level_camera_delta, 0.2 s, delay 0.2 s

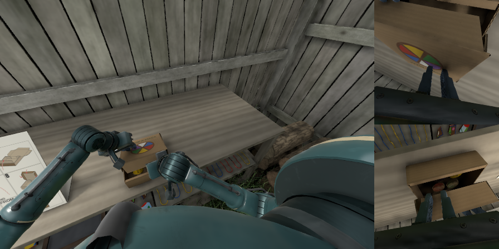R -113 476 280, -40 76 51, -86 -12 -50, 18. L -239 462 347, 15 85 50, -91 31 -26, 18. Base. Camera 1406, 0 69 73, 100 0 0

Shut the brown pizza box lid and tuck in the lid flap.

R499519503500500500500 L502511495499500500500 B500500500
